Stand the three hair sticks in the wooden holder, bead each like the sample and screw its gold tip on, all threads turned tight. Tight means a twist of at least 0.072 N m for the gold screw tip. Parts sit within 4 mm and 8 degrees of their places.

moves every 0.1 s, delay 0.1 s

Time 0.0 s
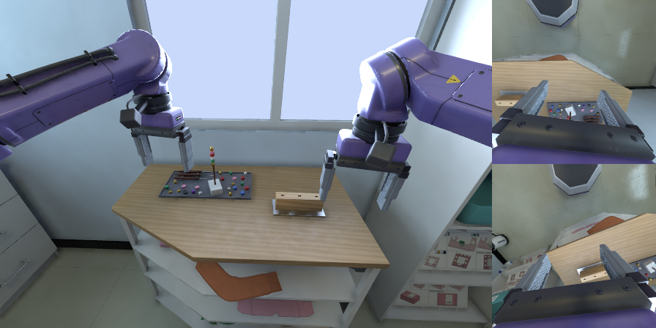C531 R552564323500600500403500524094e597529255 L456561350500600500403500524094e407532286

hold
R500498500 L500498500
R500492500e500492500 L500492500e500492500
R500484500e500484500 L500484500e500484500
R500475500e500476500 L500475500e500476500
R500468499e498471499 L500468499e502470499
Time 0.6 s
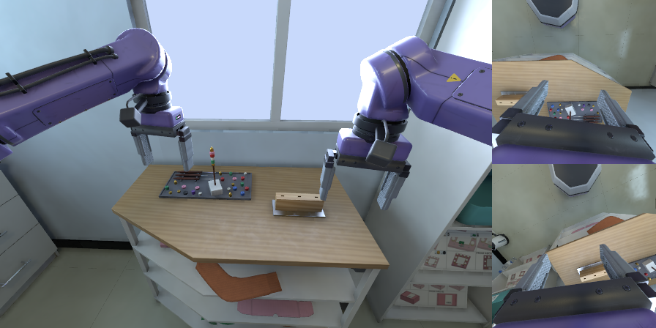C531 R552563323500600500403500524094e597528255 L456561350500600500403500524094e408531286

R500466499e498470499 L500466499e503469499
R500468500e498470499 L500468500e502470499
R500470500e499471500 L500471500e501471500
R500471500e500471500 L500471500e500471500
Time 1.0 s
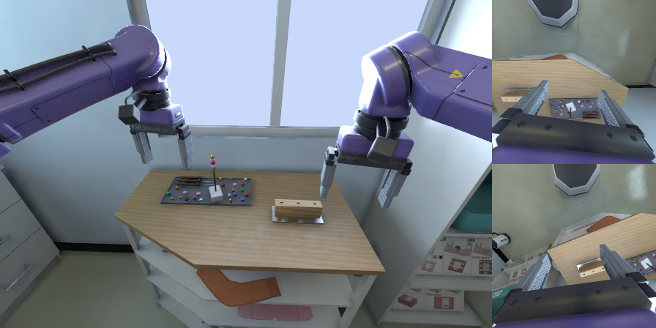C531 R552562323500600500403500524094e596528255 L456559350500600500403500524094e408531286

R500471500e500471500 L500471500e500471500
R500471500e500471500 L500471500e500471500
R500472500e501471500 L500472500e499472500
R500473500e501472500 L500472500e499472500
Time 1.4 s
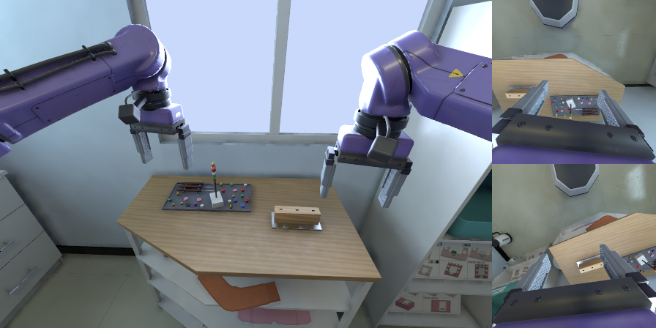C531 R552562323500600500403500524094e596528255 L456559350500600500403500524094e408531286

R500476500e502473501 L500476500e498474501
R500483500e503479501 L500483500e497480501
hold
hold
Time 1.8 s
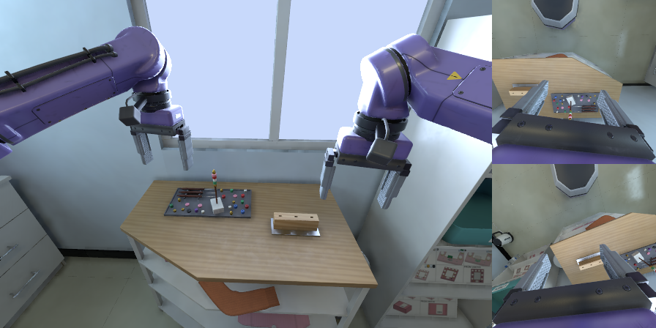C531 R552564323500600500403500524094e597529255 L456561350500600500403500524094e408531286

hold
hold
hold
hold
B503500503
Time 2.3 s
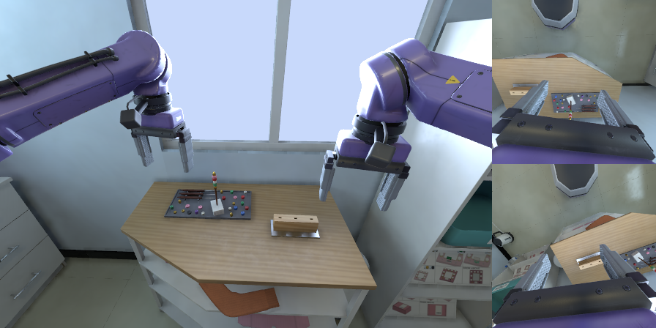C531 R552564323500600500403500524094e597529255 L456561350500600500403500524094e407532286

B513500512
B528501525
B543501539
L499503507 B554502548
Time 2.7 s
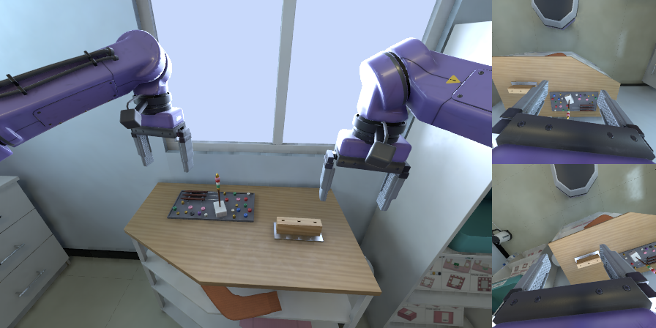C530 R552563324500600501403499524094e597529261 L456560350500600501403499524094e407532290

R499502507 B560503553
B560503555
L498499498 B555503550
R498498496 B547502542
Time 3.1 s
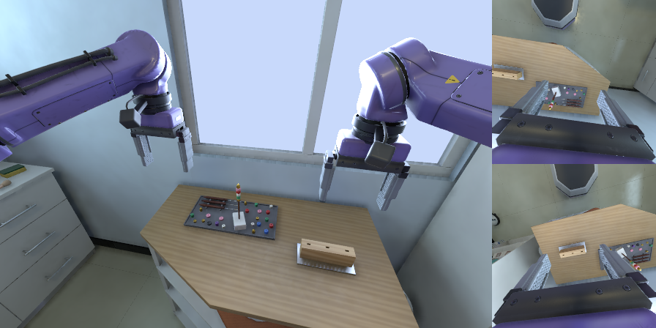C531 R551564323500600500403500524094e596529259 L456561349500600500403500524094e406532286

B534501530
B518501515
R502498496 L502498496 B506500501
B502500486
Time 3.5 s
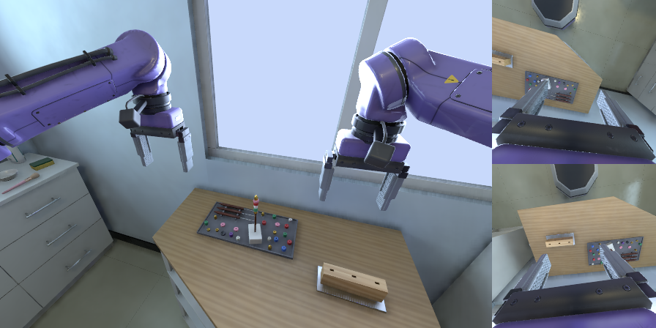C531 R551564323500600500403500524094e597529254 L456561349500600499403500524094e407532285

B504500470
R502500500 L502500501 B507500455
L504502505 B510500442
R504502503 B511500433
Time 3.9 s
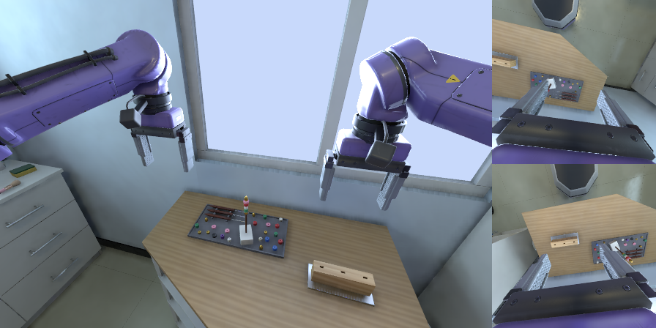C531 R552564323500600501403500524094e598529254 L456561350500600500403500524094e410532290

R503500499 B512500426
B513499423
L501498498 B513499422
B512499424
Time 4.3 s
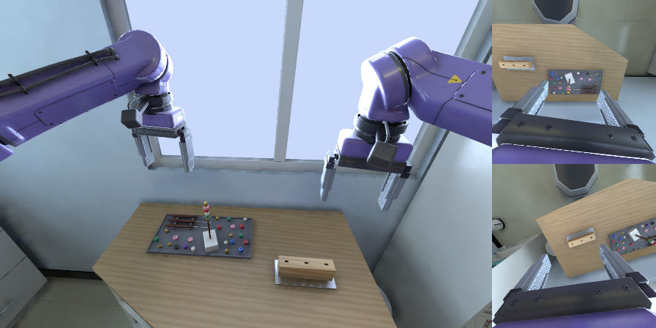C531 R552564323500600500403500524094e598529253 L457561350500600500403500524094e410532290

B511500430
B510500440
L499499498 B508500451
B506500464
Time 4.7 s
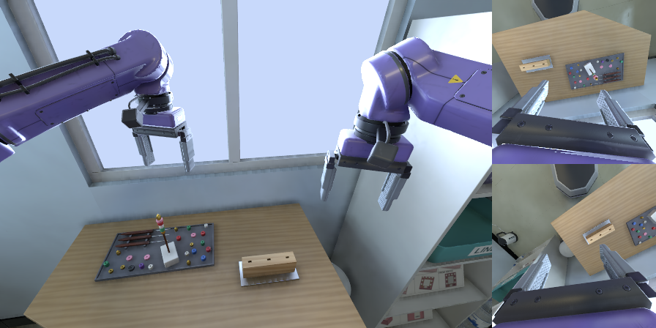C531 R552564323500600500403499524094e597529253 L457561350500600500403500524094e409532288

R498499499 B504500480
R497500500 L497500499
hold
L497500499
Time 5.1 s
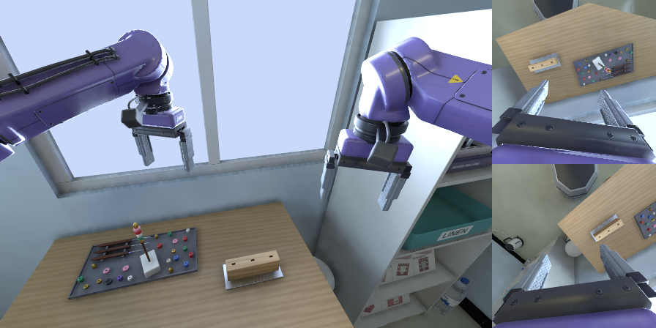C531 R552564323500600500403499524094e597529255 L456561350499600500403499524094e407532286

hold
hold
hold
hold
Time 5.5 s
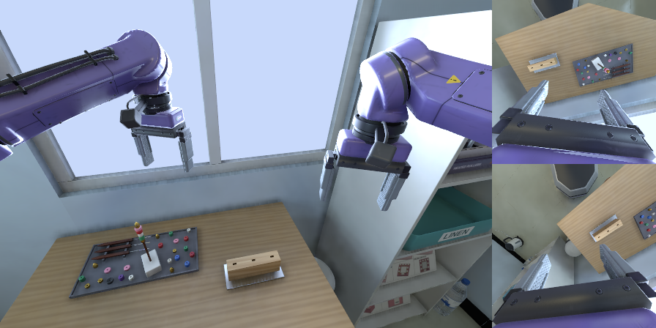C531 R552564323500600500403500524094e597529255 L456561350500600500403500524094e407532286

hold
hold
hold
hold
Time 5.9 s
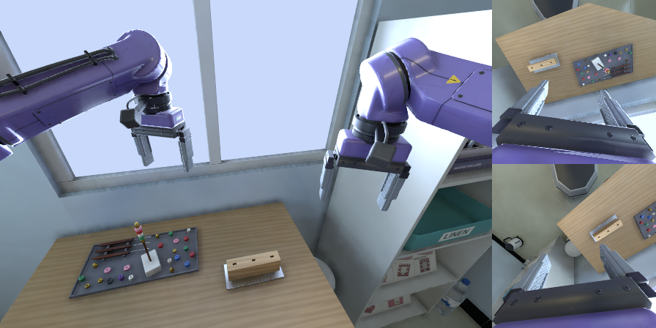C531 R552564323500600500403500524094e597529255 L456561350500600500403500524094e408532286

L502504505500500500494
L503510511500500500475
L505521523500501500500
L505533533499502501477
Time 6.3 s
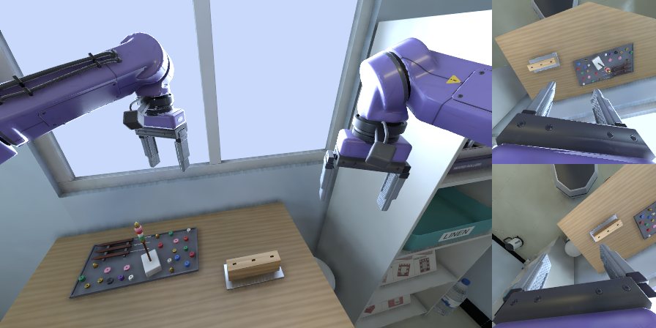C531 R552564323500600500403500524094e597529255 L457563352500600500403500524069e409533288

L500545540498505502500
L493554542497508503477e511527530
L482559539497511504500e505531528
L471560534496514505497e500533524
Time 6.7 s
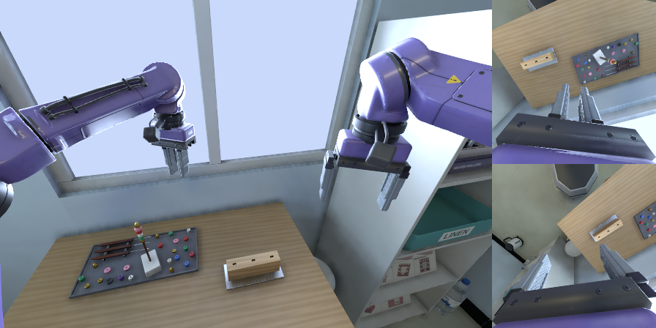C531 R552564323500600500403500524094e597529255 L456578365497600497405498531022e412539297

L461559526495516506500e494532518
L452558519494518506500e488532513
L447556512494519507500e483531508
L443553508493520507500e481530504
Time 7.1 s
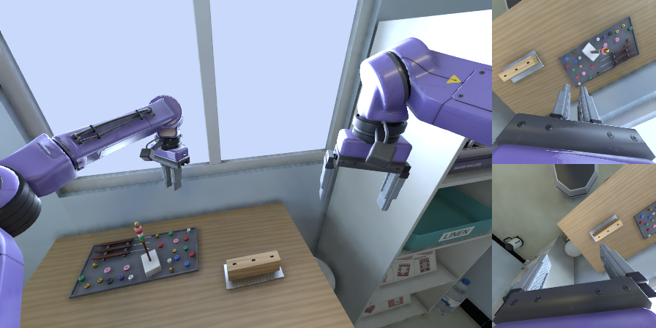C531 R552564323500600500403500524094e597529255 L440599372488599491414495551019e410550302

L441551505493520508500
L440550503493520508500
L440550503493520508500
L440549503493520508500
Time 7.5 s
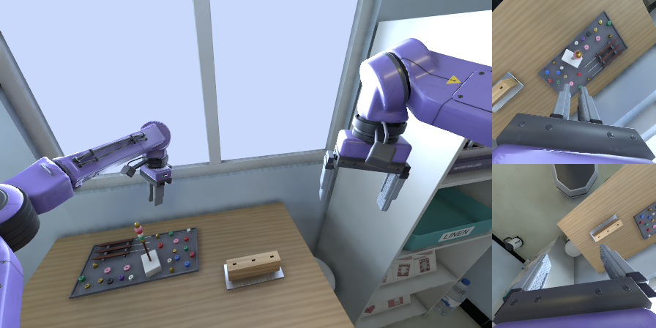C531 R552564323500600500403500524094e597529255 L424613374479597487426493567019e404558302

L439549503493520508500e486528499
L439549503493521508500e487529499
L440551503493521508500
L442552503493521508500
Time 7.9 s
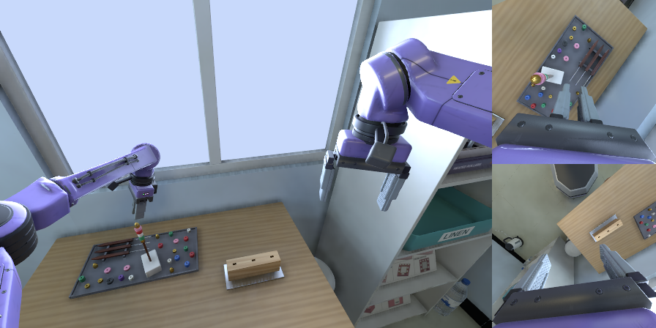C531 R552564323500600500403500524094e597529255 L405629375468594485443494582019e400567302

L445554503493521508500
L448555503493521508500
L455556504493520507500
L464555503494518507500
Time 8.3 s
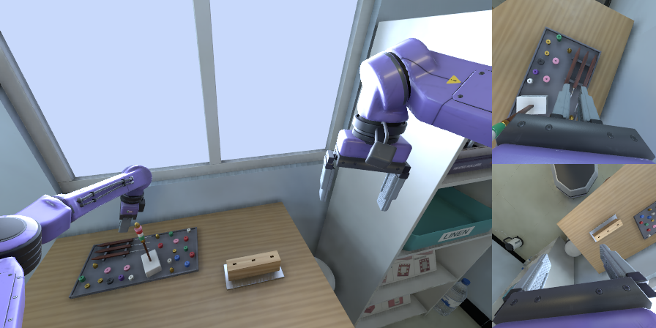C531 R552564323500600500403500524094e597529255 L388646376458590486463497593019e400575303

Re500500499 L476546503496514505500e506523505
L486534502498510504500e504518503
L495519502499506502500
L499509500
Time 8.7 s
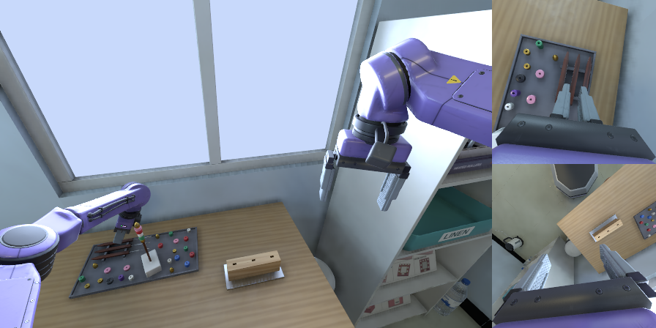C531 R552564323500600500403500524094e597529255 L382659376452587488476500597019e402581304

hold
hold
hold
L499506500
L498512499
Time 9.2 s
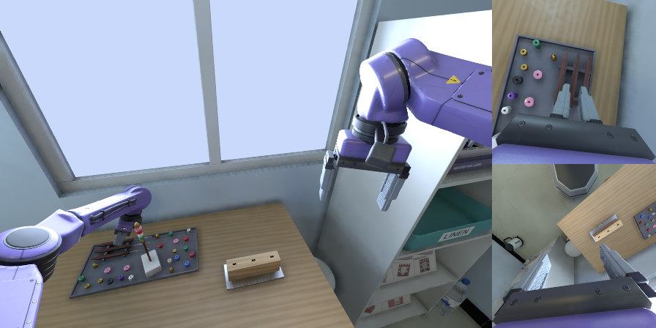C531 R552564323500600500403500524094e597529255 L382660376451587488477500597019e402582305

L498520499
L498524499
L499522499
L499517499
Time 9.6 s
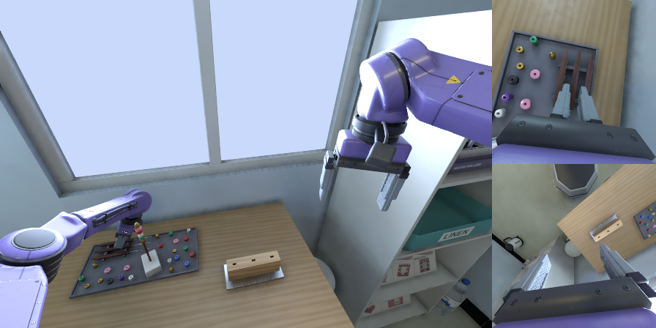C531 R552564323500600500403500524094e597529255 L381666376451587488477500597019e404585306

L499510499
L500505500
L500502500
hold
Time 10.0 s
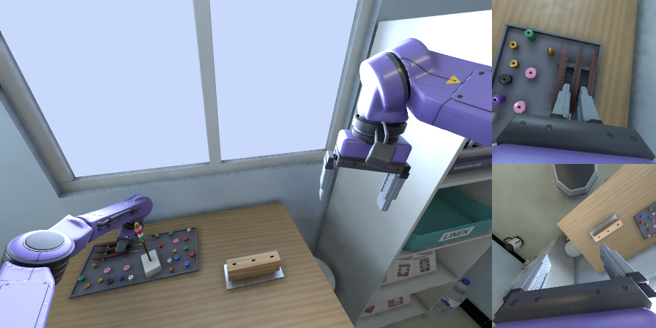C531 R552564323500600500403500524094e597529255 L381669376451587488477500597019e405586306

hold
L500500500500500500481
hold
hold
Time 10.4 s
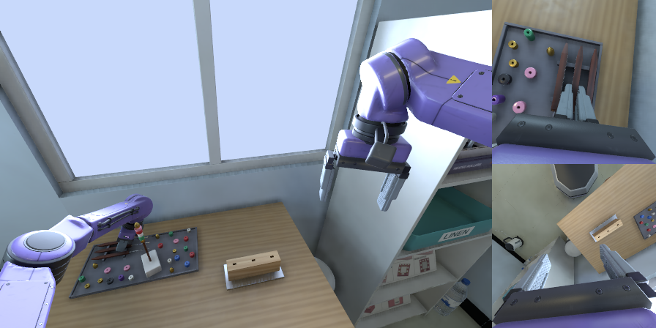C531 R552564323500600500403500524094e597529255 L381669376451587488477500597011e405586306

hold
L500496500
L500490500
L500478502502499499500
L500466507505496497500
L506460512509493494500
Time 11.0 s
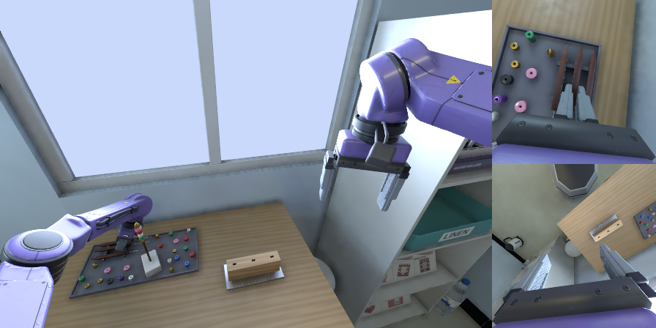C531 R552564323500600500403500524094e597529255 L381666376452587489476499597011e403583305

L519461515512489492500e489484492
L533466516515487490500
L544469515517485489500
L550471514518485489500
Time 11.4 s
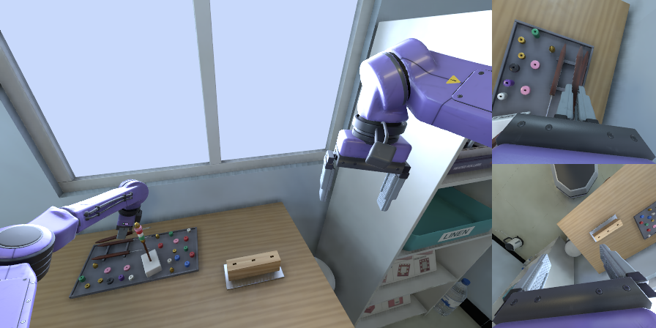C531 R552564323500600500403500524094e597529255 L387654381460592496465489593011e400578303

L555472513518485488500
L557473510518485488500
L559474508518485488500
L560476505518485488500e492491492
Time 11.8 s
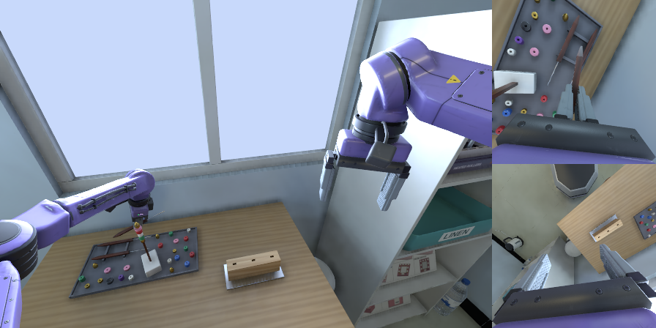C531 R552564323500600500403500524094e597529255 L404645385471595509448477582011e397573301

L560478502518485488500
L560480498518485488500
L560482495518485488500
L561484491518485488500
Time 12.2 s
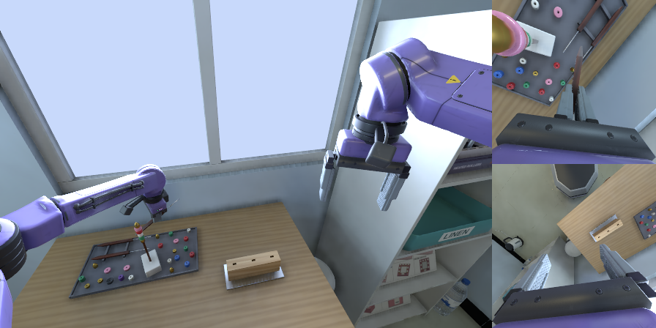C531 R552564323500600500403500524094e597529255 L423638386481595525432469567011e395570298

L561486488518485488500e496495495
L561488484518485488500e498498498
L561490482518485488500
L561491480519485488500
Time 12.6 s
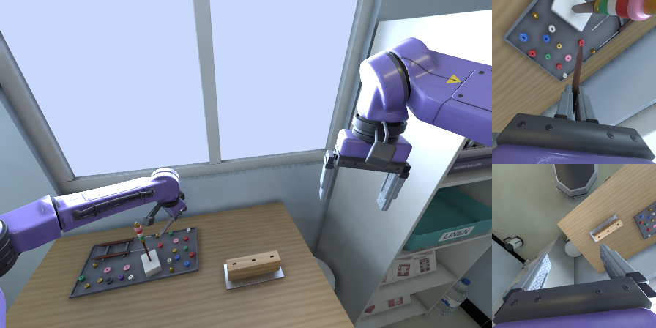C531 R552564323500600500403500524094e597529255 L444633381487590542417467545011e394569298

L562491478519485488500
L562492476519485487500
L562491476518485487500e521493515
L561492476518485487500e528494519
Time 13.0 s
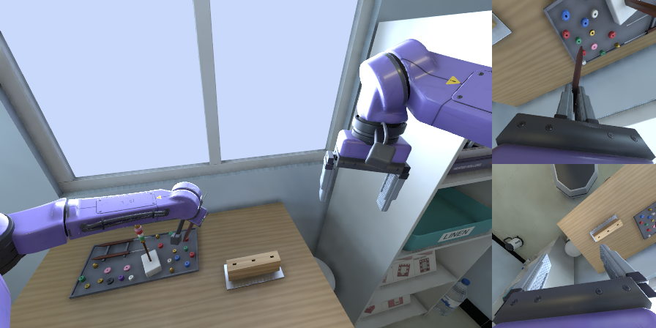C531 R552564323500600500403500524094e597529255 L461631375490582557409470527011e399566301

L560492476518485488500e537495523
L560492476518484488500
L560492475518484488500
L560491475518485488500e559492524
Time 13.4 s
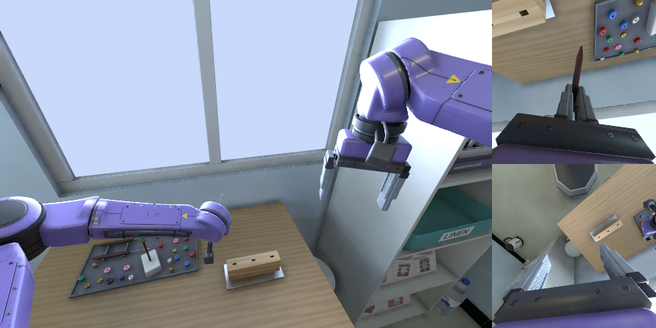C531 R552564323500600500403500524094e597529255 L480628368489571570403479506011e411564308

L560491475519485488500e565495522
L557494475518486488500
L554500477517487488500
L543508481514489491500
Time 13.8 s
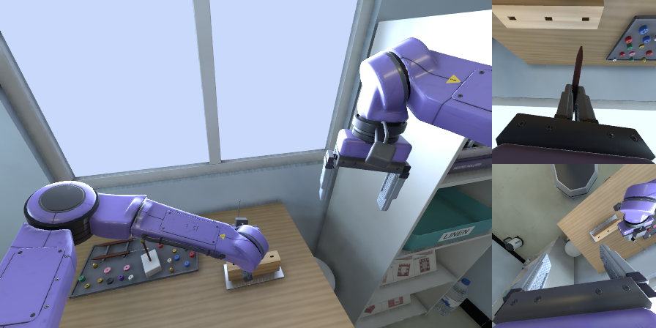C531 R552564323500600500403500524094e597529255 L500626359484556581401493485011e432562315

L528514487509493494500
L514514493
hold
L500505500
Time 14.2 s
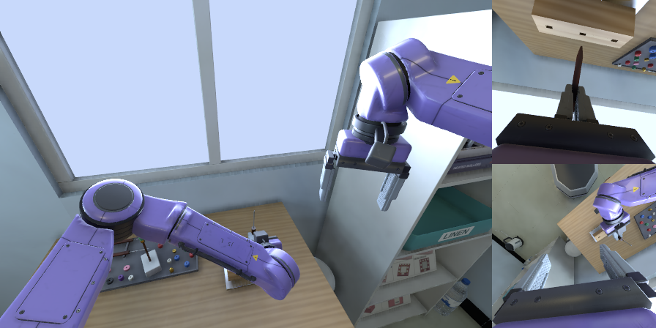C531 R552564323500600500403500524094e597529255 L507630356481550585402500479011e443564316

hold
hold
hold
L500504499
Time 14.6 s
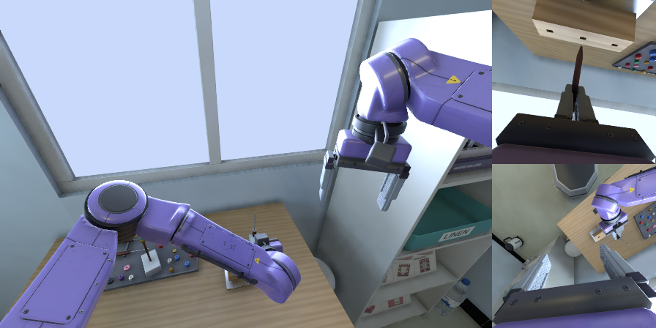C531 R552564323500600500403500524094e597529255 L508631356482550585402500479011e444564316

L500508498e501506501
L500511498e500509502
L500512498
L500512499
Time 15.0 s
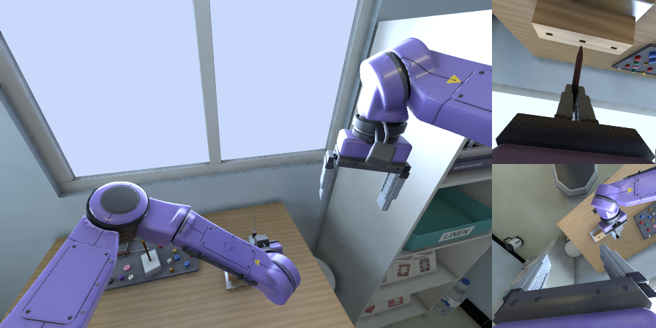C531 R552564323500600500403500524094e597529255 L508633356482550585402500479011e444566316

L500512499
L500513499
L500515500
L500516500
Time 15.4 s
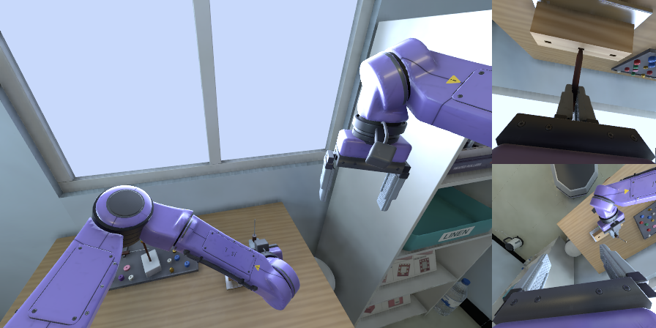C531 R552564323500600500403500524094e597529255 L508638355481550585402500479011e445568317

L500517500
L500519500
L500521500e505512501
L500520500e504513501
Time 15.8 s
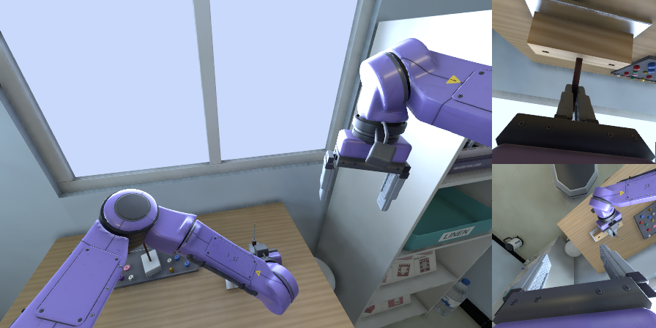C531 R552564323500600500403500524094e597529255 L508643355481550585402500479011e447571317

L500518500e503512501
L500514499e501511501
L500510500e503507500
hold
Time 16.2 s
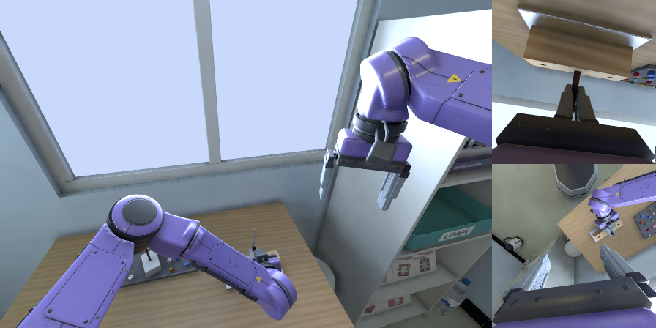C531 R552564323500600500403500524094e597529255 L508648355482550585402500479011e448575317

L500503500
hold
hold
L500501500500500500515
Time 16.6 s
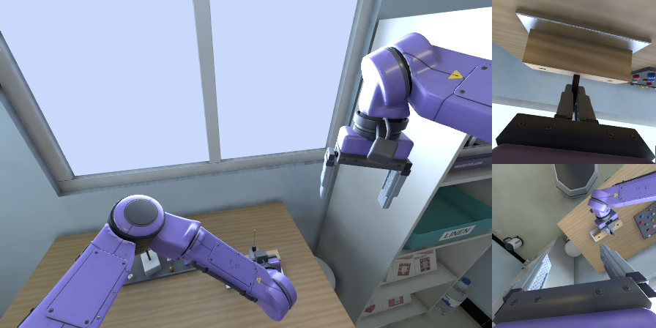C531 R552563323500600500403500524094e596528255 L508648355482550585402500479011e448574317

hold
L500500500
hold
L500499498
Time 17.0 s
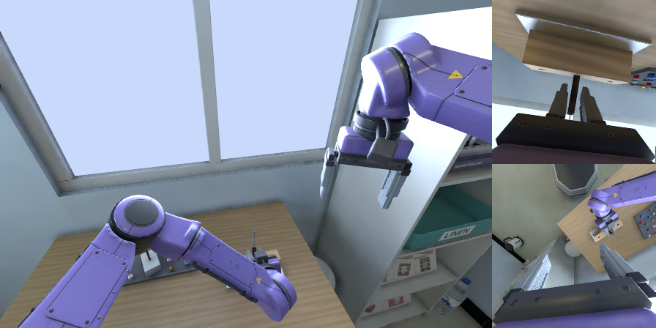C531 R552563323500600500403500524094e596528255 L508648355481550585402500479026e448574317

L501498494
L502495487
L505487477499501500500
L505478471497503502496e500486499
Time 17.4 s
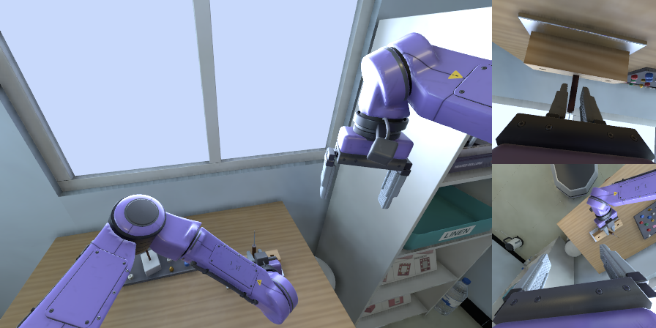C531 R552563323500600500403500524094e596528255 L508647352482550585402500479026e449573317

L498467480492506505500e481478499
L487460495488510508500e459474498
L472460510484513510500e440475494
L459465517483514510497e426481489
